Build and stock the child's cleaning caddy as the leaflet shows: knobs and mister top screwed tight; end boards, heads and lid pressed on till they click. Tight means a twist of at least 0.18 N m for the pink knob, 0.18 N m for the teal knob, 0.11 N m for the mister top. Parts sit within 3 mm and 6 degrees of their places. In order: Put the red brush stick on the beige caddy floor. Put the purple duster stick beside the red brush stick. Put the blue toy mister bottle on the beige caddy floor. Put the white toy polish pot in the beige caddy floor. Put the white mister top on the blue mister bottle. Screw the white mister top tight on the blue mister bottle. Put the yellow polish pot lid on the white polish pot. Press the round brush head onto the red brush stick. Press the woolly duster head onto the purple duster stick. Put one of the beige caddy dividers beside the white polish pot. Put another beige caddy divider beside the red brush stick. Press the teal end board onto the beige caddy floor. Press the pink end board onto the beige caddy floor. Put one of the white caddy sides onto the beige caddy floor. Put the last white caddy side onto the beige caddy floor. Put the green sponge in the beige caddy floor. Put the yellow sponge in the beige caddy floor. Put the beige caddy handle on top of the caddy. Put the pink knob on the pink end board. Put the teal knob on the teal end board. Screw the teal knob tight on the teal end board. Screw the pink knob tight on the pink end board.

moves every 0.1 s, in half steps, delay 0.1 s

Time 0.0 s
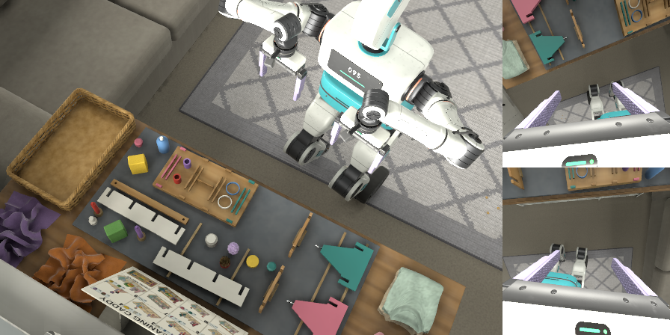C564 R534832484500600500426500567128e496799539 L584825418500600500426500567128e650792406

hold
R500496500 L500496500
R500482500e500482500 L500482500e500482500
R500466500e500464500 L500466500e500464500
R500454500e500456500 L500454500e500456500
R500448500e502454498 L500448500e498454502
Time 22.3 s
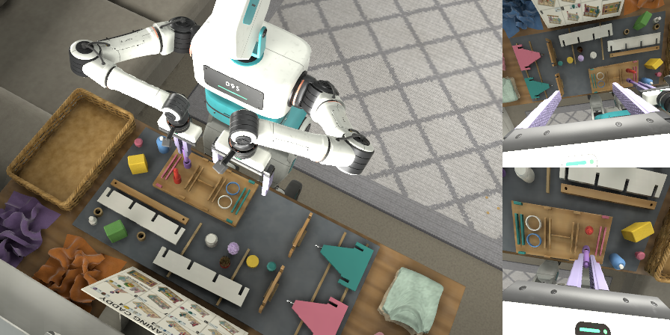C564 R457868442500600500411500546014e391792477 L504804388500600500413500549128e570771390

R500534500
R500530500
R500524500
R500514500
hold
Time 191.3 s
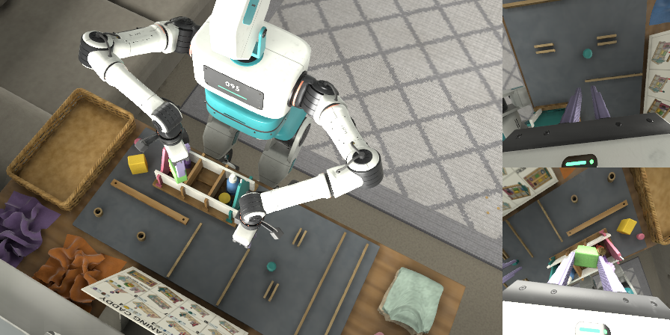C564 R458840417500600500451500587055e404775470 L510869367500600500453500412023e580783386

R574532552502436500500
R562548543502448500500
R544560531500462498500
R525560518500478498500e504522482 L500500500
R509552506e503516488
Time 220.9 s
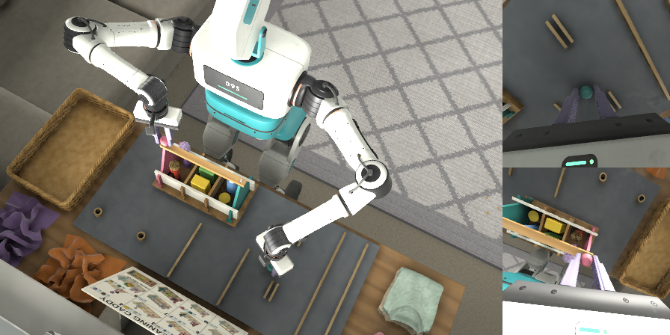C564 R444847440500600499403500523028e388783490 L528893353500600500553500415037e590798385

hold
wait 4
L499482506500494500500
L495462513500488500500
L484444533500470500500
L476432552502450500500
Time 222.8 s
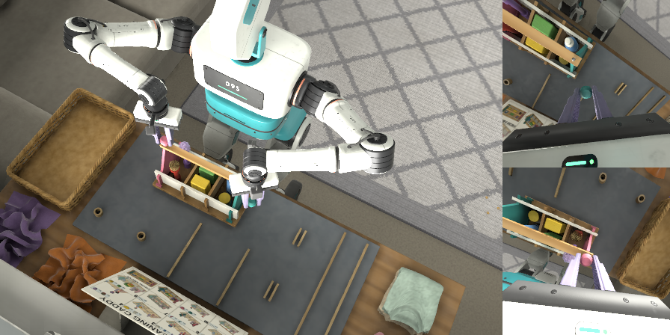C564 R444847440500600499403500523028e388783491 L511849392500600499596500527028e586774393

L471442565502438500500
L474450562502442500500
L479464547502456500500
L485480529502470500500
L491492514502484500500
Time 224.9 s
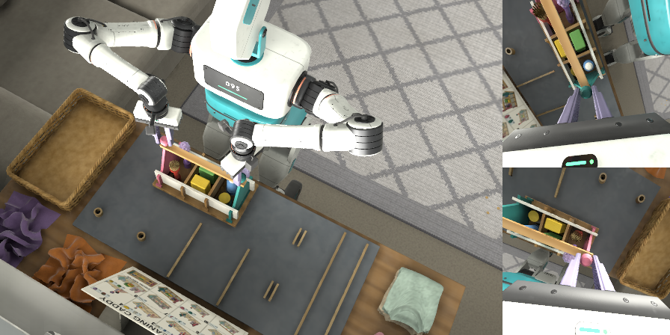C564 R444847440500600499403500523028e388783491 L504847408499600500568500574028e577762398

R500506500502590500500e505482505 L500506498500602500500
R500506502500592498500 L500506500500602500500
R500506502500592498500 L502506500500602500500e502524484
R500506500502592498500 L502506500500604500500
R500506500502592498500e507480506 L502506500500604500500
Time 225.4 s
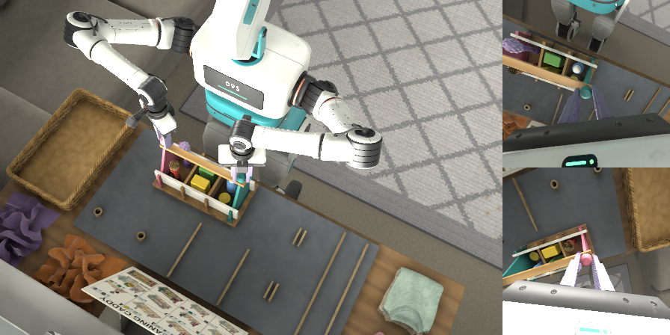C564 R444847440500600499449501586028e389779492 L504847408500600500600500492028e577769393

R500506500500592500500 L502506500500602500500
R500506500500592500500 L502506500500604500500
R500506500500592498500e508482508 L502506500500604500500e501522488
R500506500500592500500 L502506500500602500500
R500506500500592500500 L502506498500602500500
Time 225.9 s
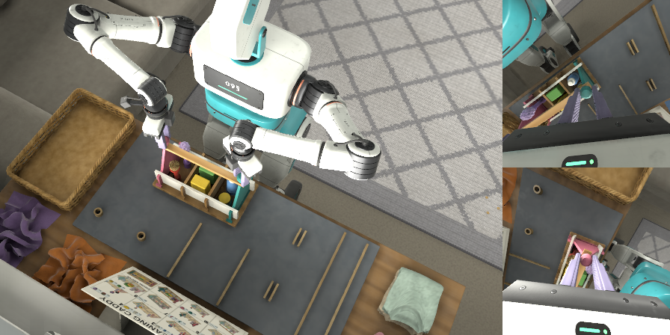C564 R444847440500600499534500594028e391773494 L504847408499600500548501412028e577775389

R500506500500592498500e511480507 L502506498500604500500
R500506500500592500500 L502506500498604500500
R500506500500592500500 L500506500498604500500e494516492
R500506500500592498500 L500506498500604500500
R500506500500592498500e515476507 L500506498500602500500
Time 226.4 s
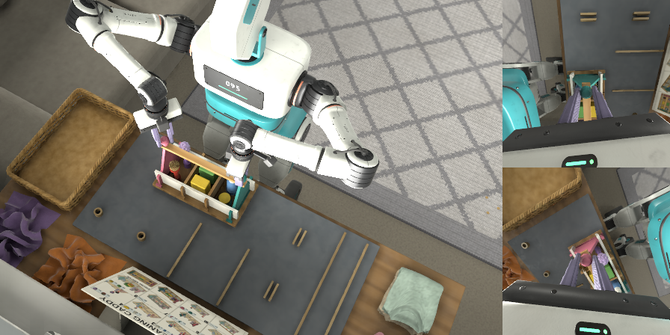C564 R444847440500600499594500534028e394767496 L504847408499600500454500411028e576781386

R500506500500592500500 L500506498498602500500
R500506500500592500500 L500506498498604500500
R500506500500592498500 L500506498500604500500e493518494
R500506500500592498500e523472507 L500506498500604500500
R500506500500592498500 L500506498498604500500
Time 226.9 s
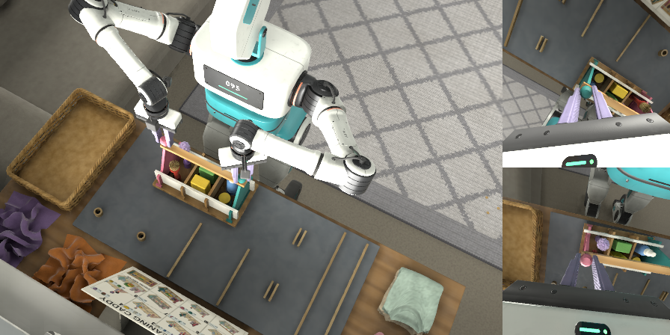C564 R444847440500600499587500450028e398761498 L504847409499600501401500489028e575787384

R500506500500592500500 L500506498498602500500
R500506500500592500500e510490500 L498506498500602498500e493518494
R500506500500592498500e497504497 L498506498500604500500
R500506500500592498500e500500498 L498506498498604500500
R500506500500592500500 L498506498498602500500
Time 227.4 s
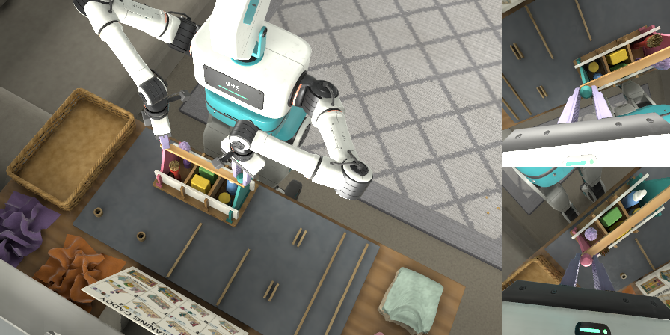C564 R444847440500600499517499401028e402756499 L504847409500600500435500576028e574791382

R500506500500586500500 L500506498500596500500
R500506500500554500500 L501506496500560500500
R500506500500520500500
L498506498500504500500
hold
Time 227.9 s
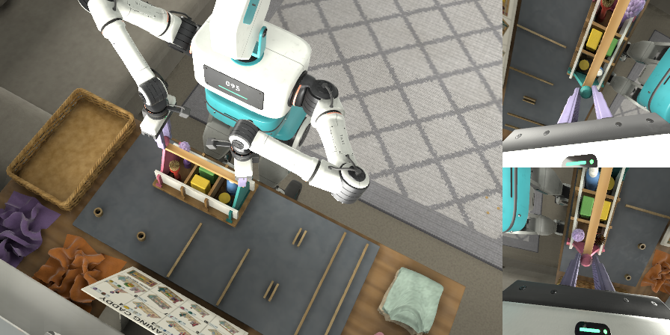C564 R444847440499600499459499409028e406753499 L504847408500600500495500600028e572795381

hold
R500504500500500500515 L498502498500500500514
R500502500500500500510 L498500498500500500510
R500500500
R500500500500492500500 L498500498500492500500
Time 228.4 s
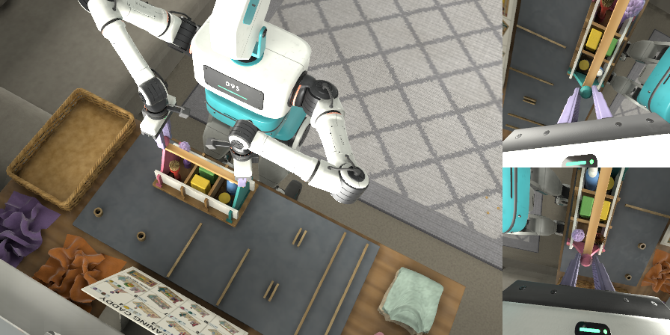C564 R444847440499600500459499409028e406753499 L504847408500600500496500600039e572795381

R500500500500456500500 L500500500500456500500
R500500500500418500500 L500500500500418500500e507480506
R500502500500402500500 L500500500500402500500
R500502500500398500500 L500498500500398500500
R500500500500398500500 L500500500500398500500
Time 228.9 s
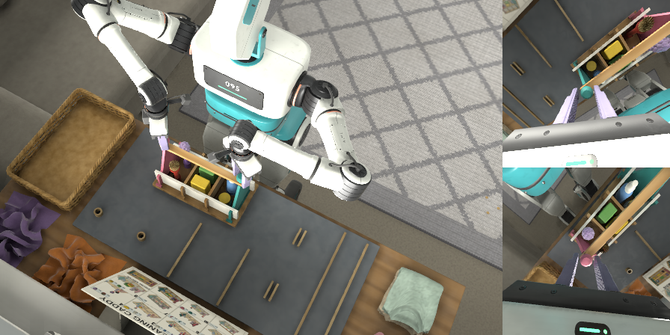C564 R444847440500600499520499402038e401758498 L504847408500600500438500579038e573792382

R500500500500398500500e481524494 L500500500502398500500e507480506
R500500500500398500500 L500500500502398500500
R502500500500400500500 L500500500500398500500
R500502500500400500500 L500502500500398500500e505480507
R500502500500398500500 L500500500500398500500
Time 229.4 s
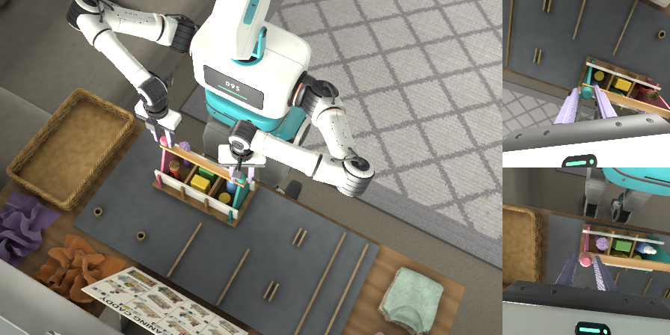C564 R444847440500600500593500462038e395766496 L504847408500600500400500492038e574787383

R500500500500398500500e487522493 L500500500502398500500
R500500500500398500500 L500500502502398500500
R500500500500398500500 L500500500500398500500e504480509
R500502500500398500500 L500500500500398500500
R500500500500398500500e491520494 L500500500500398500500e504476511
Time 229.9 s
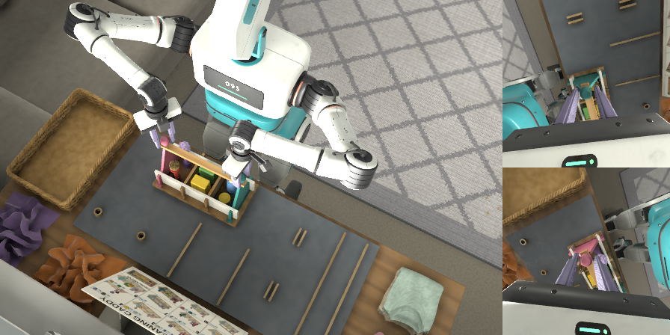C564 R444847440500600500588500548038e391773494 L504847408500600500443500418038e576782386

R500500500500398500500 L500500500500398500500
R500500500500400500500 L500500500500398500500
R500500500500400500500e494518492 L498500500502398500500e504478511
R500500500500398500500 L500500500502398500500
R500500500500398500500 L500500500500398500500
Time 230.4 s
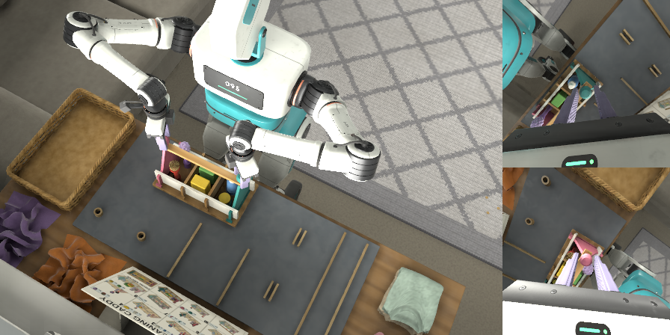C564 R444847440500600500499500600038e389779492 L503847408499600501547501412038e576776388

R500502500500398500500e495518493 L500500500500398500500
R500502500500398502500 L500500500500398500500e500472516
R500500500500398502500 L500500500500398500500
R500500500500398500500 L500500500500398500500
R500500500500398500500e497518493 L500500500502398498500e498474518
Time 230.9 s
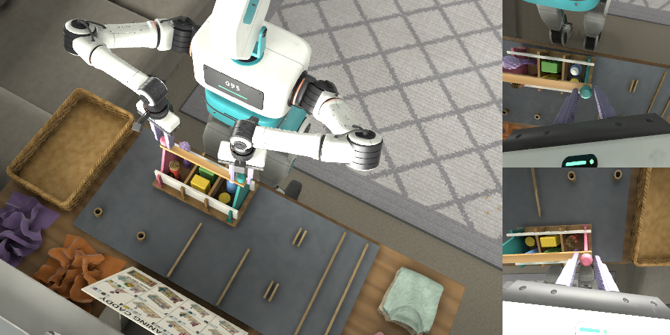C564 R444847440500600500416500555038e387784490 L504847408499600500599501490038e577769392

R500500500500398500500 L500500500502398498500
R500500500500398500500 L500498500500398500500
R500500500500406502500e499510494 L500500500500406500500
R500500500500442502500 L500500500500442500500
L500500500500480500500
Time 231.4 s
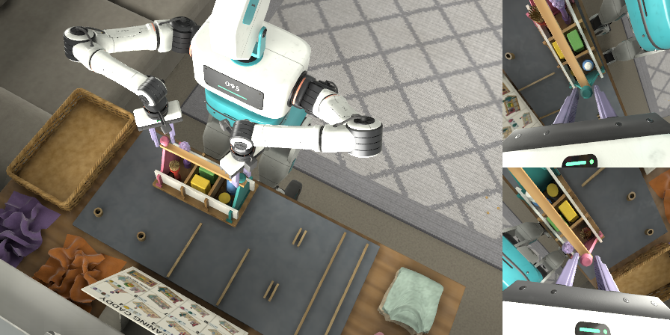C564 R444847440500600500406500467038e386789488 L504847408499600500569500573038e576762397

R500502500500498500500
R500502500500500500462 L500500500500502500462
hold
hold
hold
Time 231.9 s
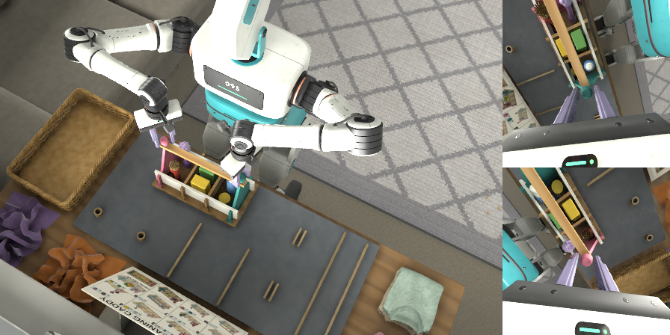C564 R444847440500600500407500464038e386790488 L504847408499600500566500575038e576762398

hold
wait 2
R500502500 L500504500
R500506500500508500500 L500506500500506500500
R500506500500546500500 L500506500500544500500
R500506500500586500500 L500506500500586500500
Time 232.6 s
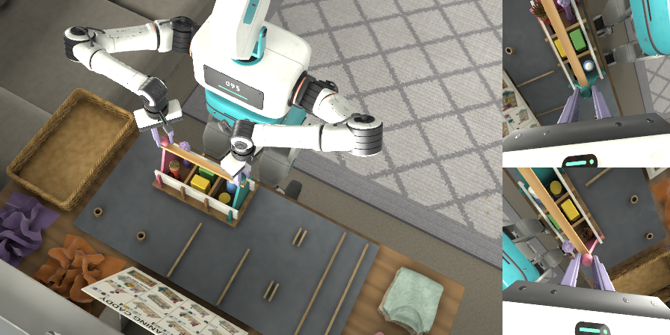C564 R444847440500600499404500471028e386790488 L504847408499600500571500571028e576762397

R500506500500604500500e503482507 L500506500498604500500e500526482
R500506500500608498500 L500506500498608500500
R500506500500610498500 L500506500500610500500
R500506500500610500500e505480507 L500506500500608500500e502528484
R500506500500608498500 L500506500500608500500
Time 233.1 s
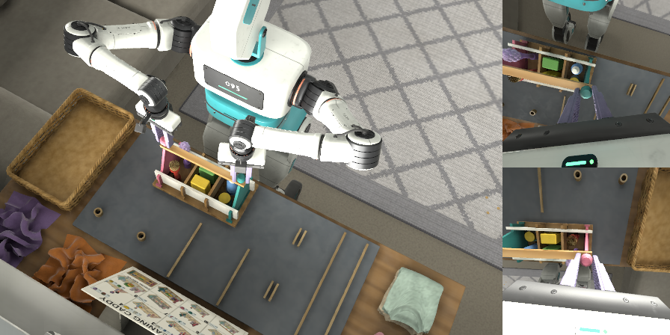C564 R444847440500600500423500564028e387786489 L503847408500600500598500479028e576769392

R500506500500608498500 L502506500500608500500
R500506500500608498500e504478509 L502506500500608500500e501524486
R500506500500608500500 L502506500500608500500
R500506500500610500500 L502506498500608500500
R500506500500610498500e506480510 L502506498500608500500e500524490
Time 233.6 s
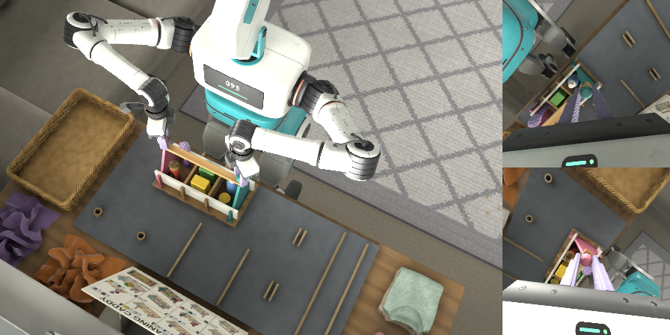C564 R444847440500600500515500599028e389779491 L503847408499600500533500406028e576775388

R500506500500608500500 L502506498500608500500
R500506502500608500500 L502506498500610500500
R500506502500608500500e508478510 L502506498500608500500e498522491
R500506502500608500500 L503506497498608500500
R500506502500608500500e512474509 L503506497498608500500
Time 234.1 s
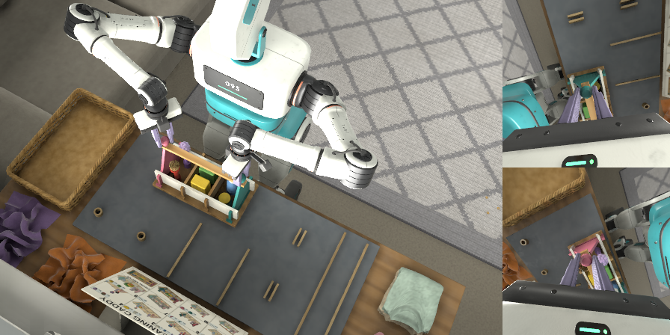C564 R444847440500600499593500538028e391774494 L503847409500600501436500423028e575782386

R500506502500608498500 L503506497498608500500
R500506502502610498500 L503506497498608500500e500520492
R500506502502610498500 L501506496498608500500
R500506502500608500500e519470506 L501506496498608500500
R500506500500608500500 L501506496500608502500
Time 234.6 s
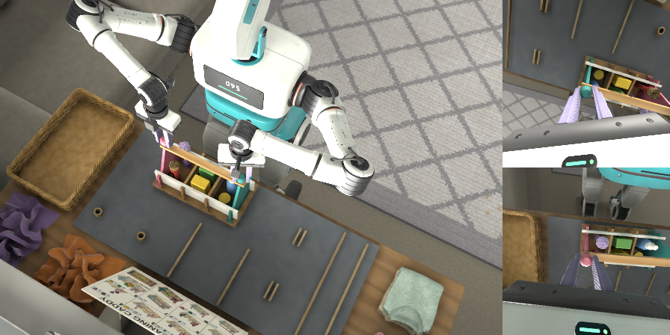C564 R444847440500600499580499440028e394767496 L504847409500600501401500515028e574787383

R500506500500608498500 L501506496500608502500e501522494
R500506500500608498500e525468508 L501506496498608500500
R500506500500610498500 L501506496498608500500
R500506500500610500500 L501506496500608502500
R500506500500608500500 L499506496498608502500e497516497
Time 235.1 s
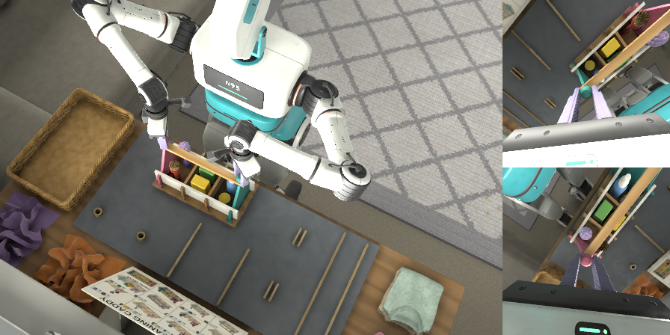C564 R444847440500600499489499401028e401758498 L504847408500600500462500592028e573792382

R500506500500600498500 L500506498498602500500
R500506500500562500500 L500506498500564500500
R500506500500522500500
hold
hold
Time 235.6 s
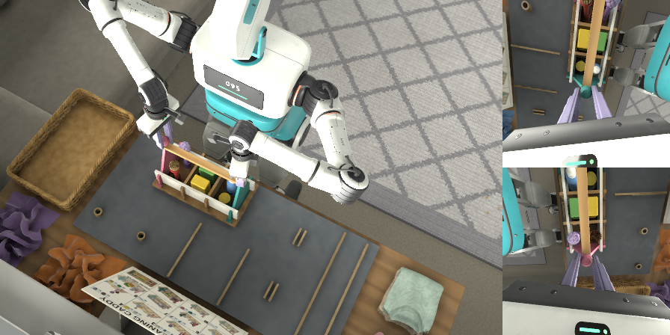C564 R444847440500600499436499423028e406752499 L504847408500600500519500598028e572796381

R500502500500502500514 L500504498500500500514
R500500500500502500510 L500500498498500500510
hold
R500500500500492500500 L500500498500494500500
R500500500500454500500 L500500500500456500500
R500500500500414500500 L500500500500414500500e505480505
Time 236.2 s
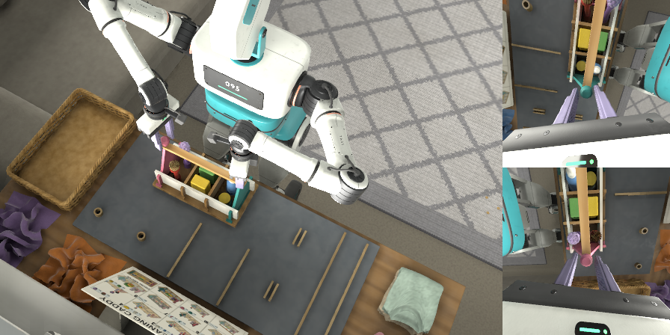C564 R444847440499600499438499422041e406752499 L504847408500600500518500598038e572796381

R500500500500396500500 L498500500500396500500
R500500500500394500500e475528492 L500500500500394500500
R500500500500394500500 L500502500502394500500
R500500500500394500500 L500500500502392500500
R500502500500394500500 L500500500500392500500e505478507
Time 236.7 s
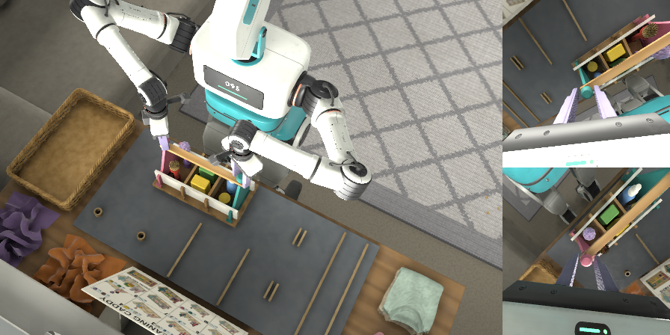C564 R444847440500600499526499403038e399760498 L504847408500600500431500573038e573791382

R500502500500394502500 L500500500500394500500
R500500500500394502500e485524493 L500500502502394500500
R500500500500392500500 L500500500502394500500
R500500500500392500500 L500500500500394500500e504478509
R500500500500394500500 L500500500500394500500
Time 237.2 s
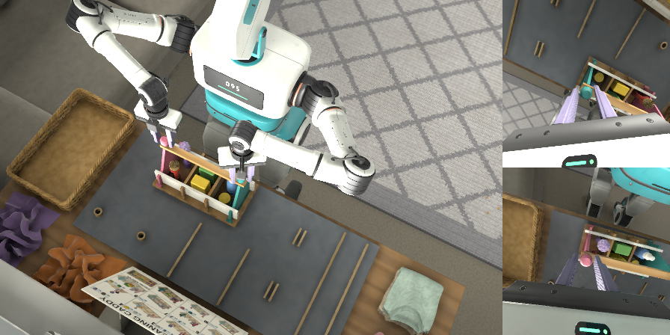C564 R444847440500600499596500473038e393769495 L504847408500600500402500478038e575786384

R500500500500394500500e490522491 L500500502502394500500
R500502500500394500500 L500500500502392500500
R500502500500394500500 L500500500500392500500e504476511
R500500500500394500500 L500500500500394500500
R500500500500394500500e494518492 L500500500500394500500
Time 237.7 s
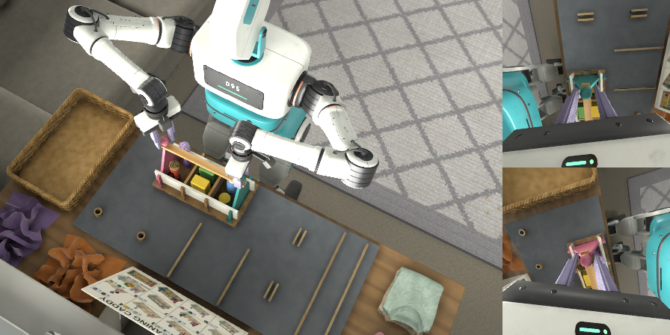C564 R444847440500600499573500568038e390776493 L504847408500600500469500405038e576780386

R500500500500394500500 L500500500502394500500
R500500500500392500500 L500500500500394500500e501474513
R500502500502392500500 L500500500500394500500
R500500500500394502500e498516489 L500500500500394500500
R500500500500394502500 L500500500502392500500
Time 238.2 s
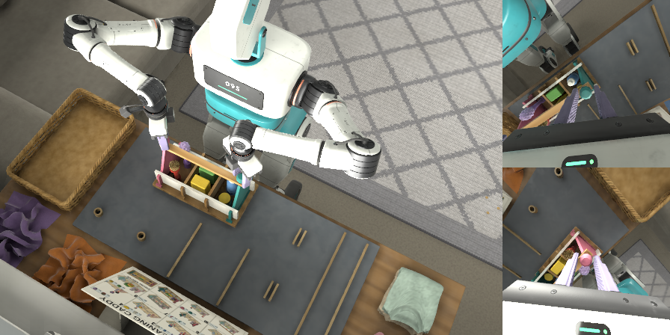C564 R444847440501600500489500599038e388782491 L504847408500600500557500418038e577774390

R500500500500394500500 L500500500502392500500e500472518
R500502500500394500500 L498500500500394498500
R500500500500394500500e497516493 L500500500500394498500
R500500500500394500500 L500500500500394500500
R502500500500392502500 L500500500500394500500
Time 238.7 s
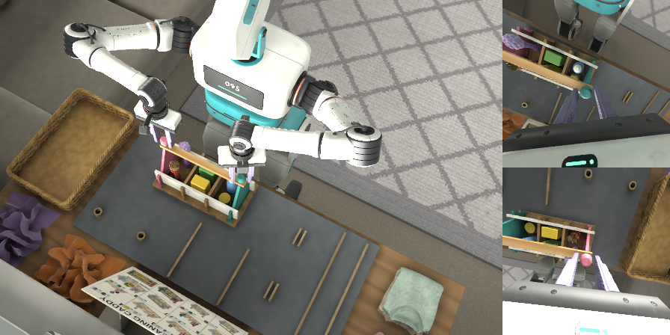C564 R443847440500600500406500533038e387787489 L504847408500600500599500517038e576766394

R500500500500400502500e500512492 L500500500500402500500e495470521
R500500500500440500500 L500500500500440500500
R500500500500480500500 L500500500500480500500
L500500500
R500500500500500500462 L500500500500500500462
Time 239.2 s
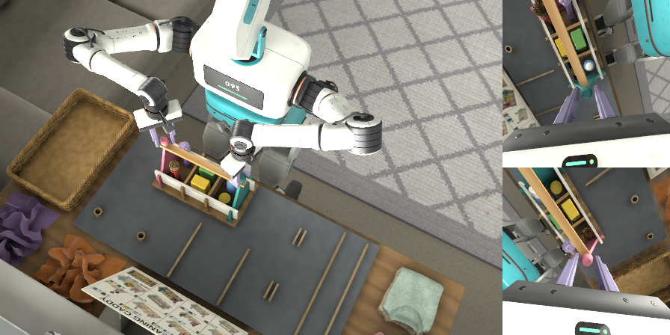C564 R444847440500600500406500466038e386790488 L504847408500600500566500575038e576761398

hold
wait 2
R500502500
hold
hold
R500504500 L500502500
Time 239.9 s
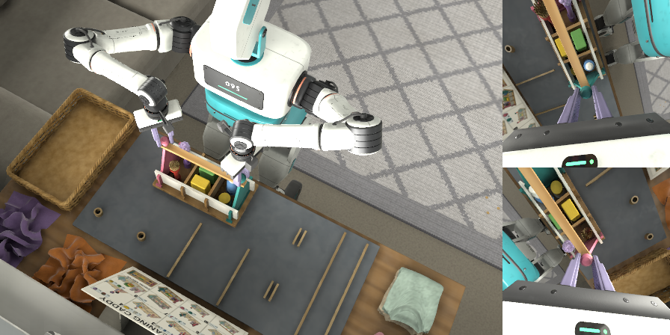C564 R444847440500600500406500465028e386790488 L504847408500600500566500575028e576761398

R500506500500508500500 L500504500500508500500
R500508500500546500500 L500506500500546500500
R500508500502586500500 L500506500500586500500
R500508500502604500500e503482507 L500506500500604500500
R500508500500608500500e504478509 L500506500500608500500e502528482
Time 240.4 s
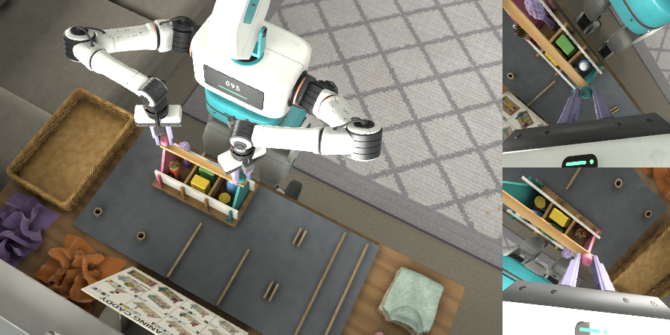C564 R444847440500600500400500509028e386789488 L504847408500600500592500540028e576764396

R500508500500610500500e502482509 L500506500500608500500
R500508500500610498500e503486507 L500506500500608500500
R500508500500608498500e502484509 L500506500500608500500
R500508500500608498500e504482509 L502506500500608500500
R500508500500608500500 L502506500500608502500
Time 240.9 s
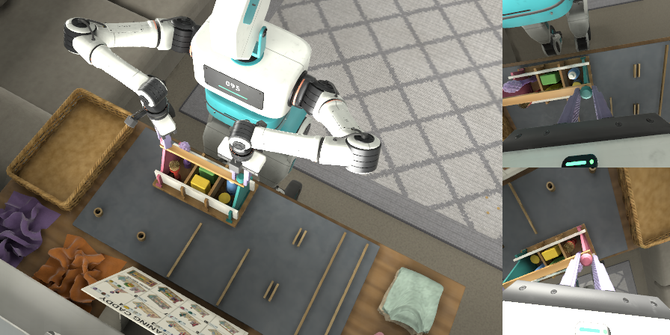C564 R444847440500600500457500590028e388783490 L503847408500600500581500442028e576771391

R500508500500608500500 L502506500500608500500
R500508500500608498500 L502506498500608500500e499524487
R500508500500610498500 L502506498500608500500
R500508502500610500500e508478510 L502506498500608500500
R500508502500608500500e510474510 L502506498500608500500
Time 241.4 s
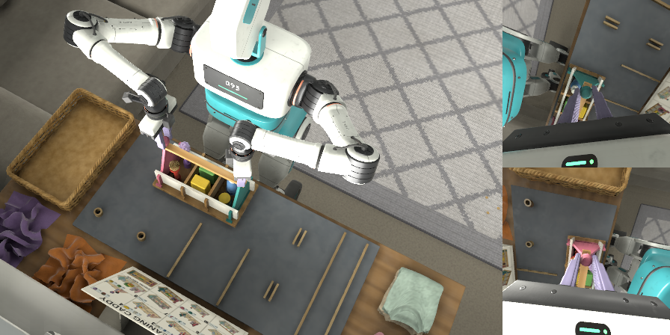C564 R444847440500600500555500583028e389779492 L503847408499600501492500400028e576778387

R500508502500608500500e508478508 L502506498498608500500
R500508502500608500500e509478506 L503506497498608500500
R500508502500608500500e511476507 L503506497498610500500
R500508502500608498500e515476507 L503506497498608500500
R500508502500608498500 L503506497498608500500
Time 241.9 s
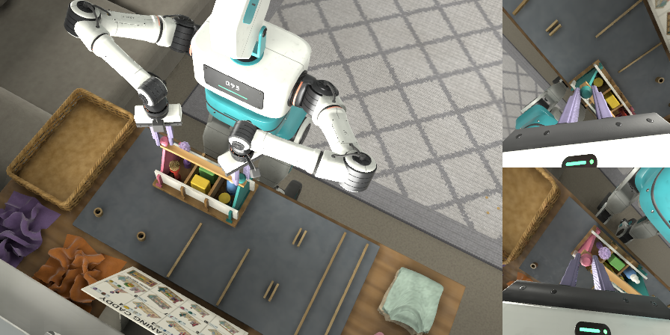C564 R444847440500600499600500496028e392771494 L503847409500600501410500455028e575784385

R500508502502608498500 L501506496498608500500e497518493
R500508502502610498500 L501506496498608500500
R500508502500610500500 L501506496498608502500
R500508500500608500500e521470507 L501506496498608502500e499520494
R500508500500608498500e525466508 L501506496500608500500
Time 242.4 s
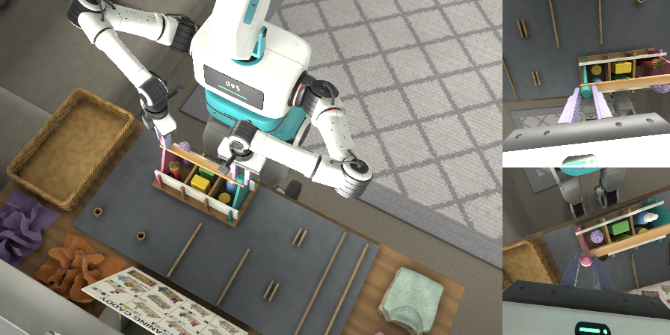C564 R444847440499600499547499412028e396765496 L504847409500600500415500553028e574789383

R500508500500608498500 L501506496500608500500
R500508500500608498500 L501506496498608500500
R500508500500608500500 L500506498498608500500e497516495
R500506500500602500500 L500506498500602500500
R500506500500564500500 L500506498500564500500
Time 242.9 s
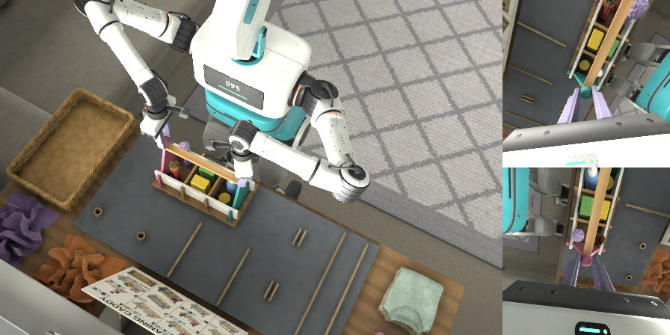C564 R444847440499600499450499413028e403756499 L504848408500600500501500600028e573794381

hold
R500506500500504500500
hold
R500506500500500500514 L500504498500500500514
R500504500500500500510 L500502498500500500510
R500502500 L500500498
hold
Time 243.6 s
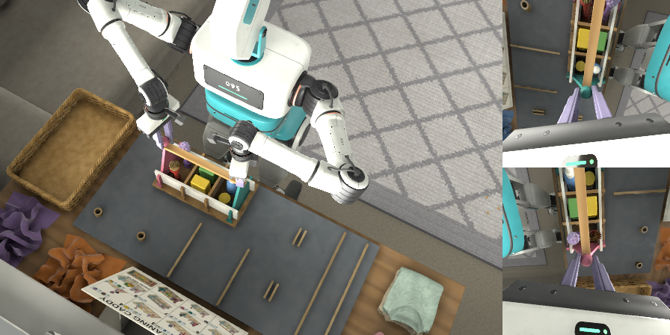C564 R444847440499600499435499424028e405753499 L504848408500600500520500598028e572796381

R500500500500492500500 L500500498498494500500
R500500500500454500500 L500500500500456500500
R500500500500414500500 L500500500500414500500e505486503
R500500500500396500500 L500500500500396500500
R500500500500394500500 L500500502500394500500e507478506
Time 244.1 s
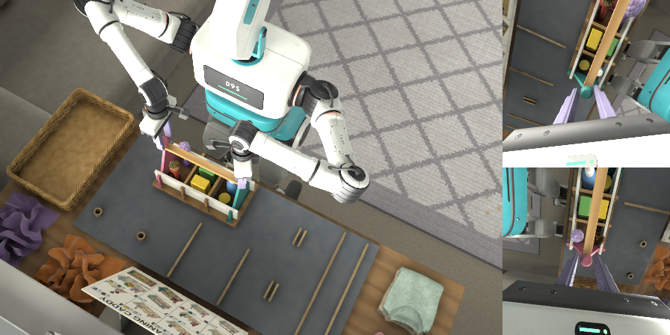C564 R444847440500600499464499407038e402757499 L504847408500600500486500599038e573794381

R500502500500394500500e479528491 L500500500502394500500
R500502500500392500500 L500500500502392500500
R500500498500392502500 L500500500500392500500
R500500500500392500500 L500500500500394500500e505480507
R500500500500394500500 L500500500502394500500
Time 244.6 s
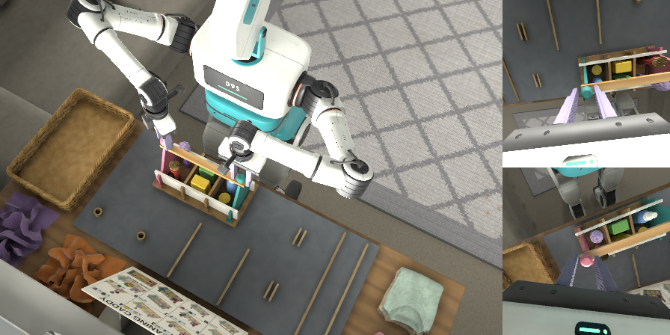C564 R444847440500600499562500422038e395765496 L504847408500600500408500538038e574789383

R500500500500394500500e487522493 L500500502502394500500
R500500500500392500500 L500500500500394500500
R500500500500392500500 L500500500500394500500e504478509
R500502500500394500500 L500500500502394500500
R500502500500394500500e492522492 L498500500502392500500
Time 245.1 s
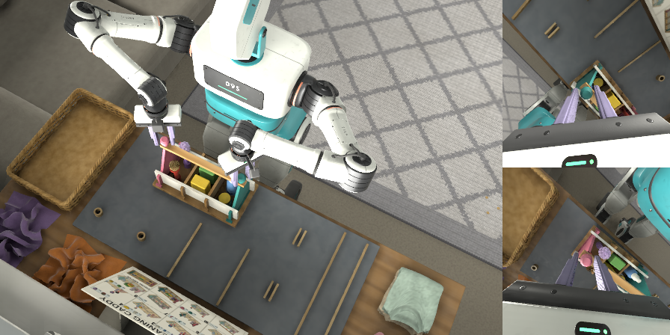C564 R444847440500600499600500503038e391773494 L504847408500600500414500450038e575783385

R500500500500392500500 L500500500500392500500
R500500500500392500500 L500500502500394500500e504474511
R500500500500392500500 L500500500500394500500
R500500500500392500500e494520492 L500500500500394500500
R500502500500394500500 L500500500500394500500
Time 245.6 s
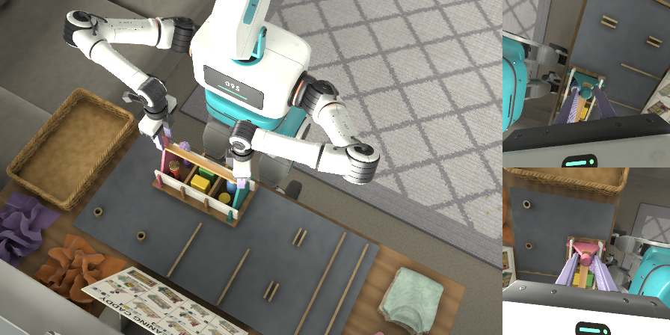C564 R444847440500600500539500592038e389779492 L504847408500600500509500400038e576777388

R500502500500394500500 L500500500502394500500e503474515
R500500500500392502500 L500500500502394500500
R500500500500392502500e497514493 L500500500500392500500
R500500500500392500500 L500500500500392500500
R500500500500394500500 L500500500500394500500
